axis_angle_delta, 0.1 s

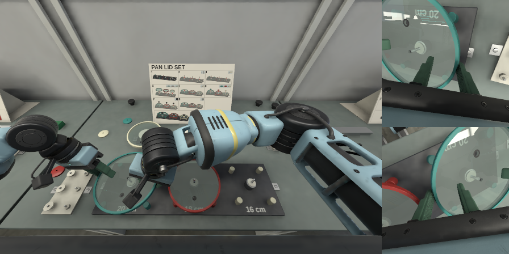R 337 130 80, 5 32 -94, 15 93 33, 46. L 364 287 80, -5 -33 -94, 15 93 -34, 45. Base. Head 0 46. Camera 180 0 495, 70 0 -72, 0 -100 0

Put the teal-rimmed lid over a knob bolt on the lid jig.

right position: 0.1 0.2 -0.1; rotation: 0.58 -0.58 -0.58 0.9; gripper: 4.4
left position: 0.1 -0.3 -0.2; rotation: -0.71 0.00 -0.71 0.7; gripper: 4.4
base: 0.0 0.0 0.0
